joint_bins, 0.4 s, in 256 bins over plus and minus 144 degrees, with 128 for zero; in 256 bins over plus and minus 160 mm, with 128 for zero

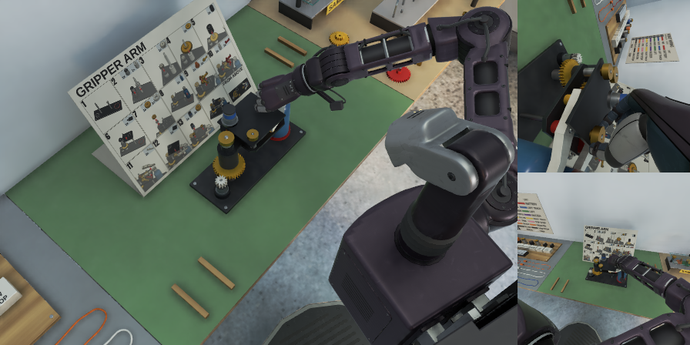R joints 105 44 -119 110 74 -18 -31, 538 -48 173, 64 6 -76, -9 100 0, 10, tips 11 24 104, 13 55 104, 5 38 53, -8 36 47, -18 35 43. Torso joints 606. Base. Camera -76 314 1022, 46 -26 -85, -49 -87 0

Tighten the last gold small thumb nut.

127 128 130 129 123 126 133 0 128 128 128 128 128 128 128 128 128 128 128 128 128 128 128 128 128 128 128
